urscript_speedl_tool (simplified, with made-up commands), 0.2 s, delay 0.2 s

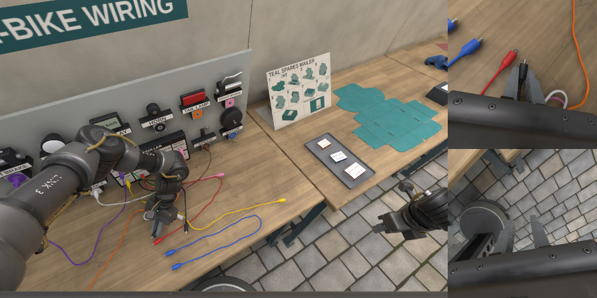R 489 642 196, -1 100 10, 99 0 10, 28. L -251 779 230, -30 81 -51, -86 0 51, 14. Base. Head 0 52. Camera 1595, 0 78 62, 100 0 0

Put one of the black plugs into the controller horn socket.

right: speedl(in_tool([0.000, 0.000, 0.000, 0.00, 0.00, 0.00]), a=5)
right: rq_move(189)
left: speedl(in_tool([0.052, -0.011, -0.044, -0.16, -0.05, 0.17]), a=5)
left: rq_move(254)
set_base([0.000, 0.000, 0.00])
set_head([0.00, 0.00])
